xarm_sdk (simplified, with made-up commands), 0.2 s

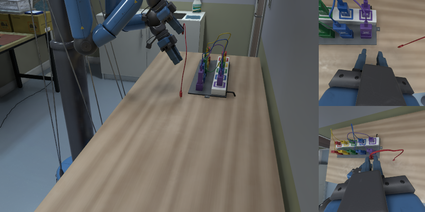R 446 -33 1171, 60 29 -74, 20 -96 -21, 12. L 428 50 1002, 58 -11 -81, -17 -99 1, 34. Base. Camera 664 -1275 1478, -21 85 -48, 97 24 0
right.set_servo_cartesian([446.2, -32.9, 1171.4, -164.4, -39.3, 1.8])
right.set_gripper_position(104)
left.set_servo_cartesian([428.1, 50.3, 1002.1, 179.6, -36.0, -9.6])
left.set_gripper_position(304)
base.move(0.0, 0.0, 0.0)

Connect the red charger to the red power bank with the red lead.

right.set_servo_cartesian([440.5, -8.6, 1186.3, -172.1, -40.5, 13.7])
right.set_gripper_position(0)
left.set_servo_cartesian([428.1, 50.4, 1002.1, 179.5, -35.9, -9.6])
base.move(0.0, 0.2, 0.0)
